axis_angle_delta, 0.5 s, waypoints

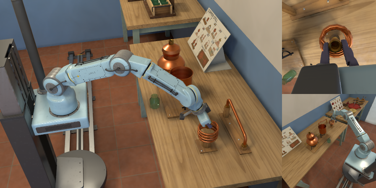R 754 -322 145, 49 -1 -87, -2 -100 0, 29. Base. Camera 327 -1340 1176, 9 78 -62, 99 -16 -6

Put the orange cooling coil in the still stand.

position: -0.6 3.4 10.6; rotation: -0.01 0.00 1.00 7.8; gripper: 2.0
base: 0.0 0.0 0.0
